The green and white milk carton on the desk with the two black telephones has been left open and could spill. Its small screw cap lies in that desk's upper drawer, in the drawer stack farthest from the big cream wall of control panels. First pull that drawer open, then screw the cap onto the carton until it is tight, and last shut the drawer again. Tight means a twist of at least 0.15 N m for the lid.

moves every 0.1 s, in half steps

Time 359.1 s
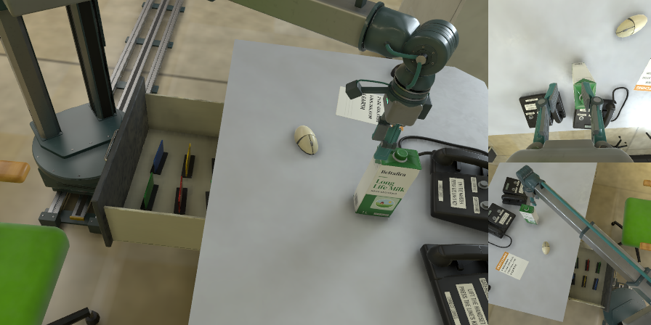C549 R581641393500600500515500599042e561586407

B450539447
B452535450
B456529456
B463522464
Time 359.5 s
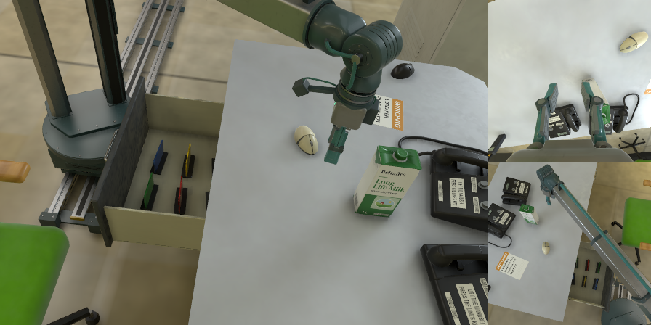C549 R556641388500600500530500595042e538586406

B473516474
B484509484
B494503494
hold
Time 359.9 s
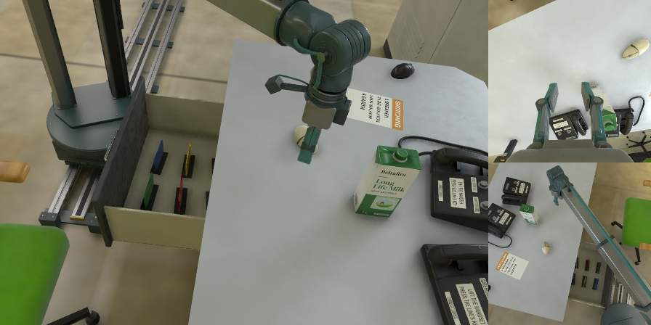C549 R546641388500600500535500594042e529586406

hold
hold
hold
hold
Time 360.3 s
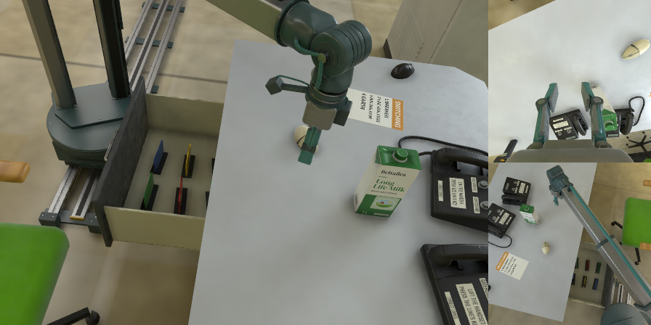C549 R546641388500600500535500594042e529586406

hold
R493504505500496498500
R482508514501492496460
R461520529499482494460
R443530542499474490460
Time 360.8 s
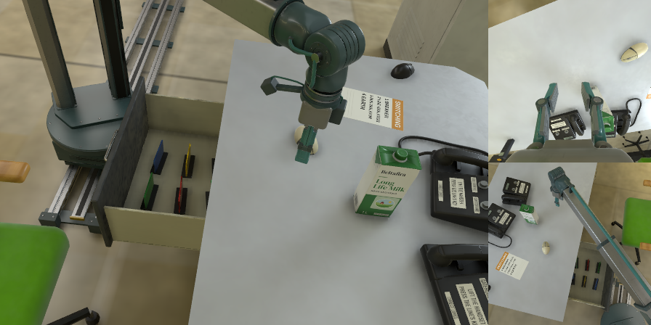C549 R544642389502600500531499595042e526587408

R423544558500464486500
R409554568500458484465
R400560575501454482500
R398560578501452482500
